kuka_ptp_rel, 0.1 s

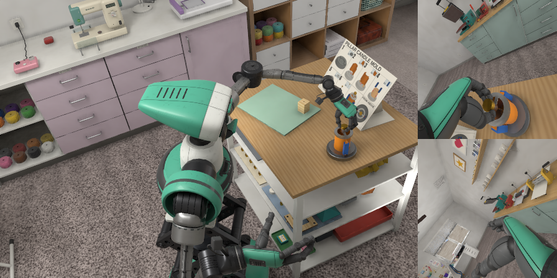R joints -1 39 67 136 -83 68 -97, 352 -362 513, 53 85 9, 85 -52 -4, 96, tips 15 -12 123, 21 106 124, 4 106 125, -13 107 122, -28 104 102. L joints 102 72 -105 77 115 -49 -38, 563 434 158, 0 2 -100, -85 53 1, 22, tips 15 -27 124, 24 -63 126, 7 -65 125, -9 -41 58, -21 -40 53. Torso joints 261. Base. Camera 369 -942 1369, -23 71 -67, 97 18 -14

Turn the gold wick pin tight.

L: PTP_REL {A1 -2.07, A2 -4.01, A3 2.00, A4 -7.53, A5 4.51, A6 -7.81, A7 -12.49}
L: GRIP(7.8)
L: SET_ring({ring_x -1.0, ring_y -0.7, ring_z -1.4})
